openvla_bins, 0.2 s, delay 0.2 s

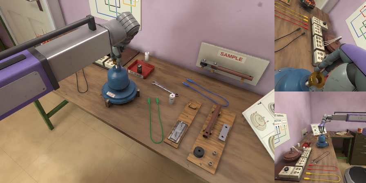R -93 -139 821, 2 71 70, -45 -62 64, 26, tips 15 26 122, 24 67 123, 6 67 122, -8 29 65, -17 31 57. Camera 696, -1 -71 -70

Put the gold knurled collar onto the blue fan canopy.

128 131 130 130 129 127 28 128 131 126 128 126 128 128 126 127 128 128 128 128 128 128
